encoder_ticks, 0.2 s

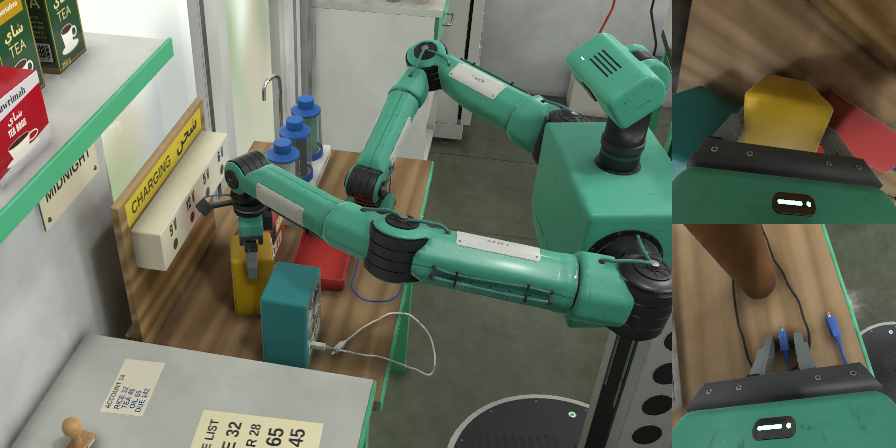R joints 101 52 -121 117 -100 101 -7, 459 -371 16, -17 -54 -83, -95 30 0, 29. L joints 97 -8 -101 40 -78 87 -126, 737 -84 121, 3 1 -100, 12 -99 -1, 95. Torso joints 539. Base. Camera 586 1211 1148, -2 -81 -59, -100 2 1
3193,2641,670,3384,914,3196,1963,29,3151,1954,896,2498,1163,3034,613,95,539,0,0,2048

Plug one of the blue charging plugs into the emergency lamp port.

3189,2640,669,3382,911,3191,1963,29,3146,1954,893,2502,1161,3030,615,85,538,0,0,2048
